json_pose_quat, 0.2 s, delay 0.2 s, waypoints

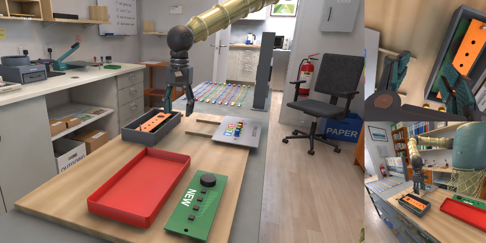R 755 21 109, -1 0 -100, 95 33 -1, 66. Camera 235 671 367, 57 -74 -34, -78 -62 3
{"arm": {"position": [0.755, 0.021, 0.109], "rotation": [0.002, -0.581, -0.814, 0.003], "gripper": 0.066}}

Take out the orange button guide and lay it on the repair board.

{"arm": {"position": [0.815, 0.085, 0.108], "rotation": [-0.004, -0.581, -0.814, -0.005]}}
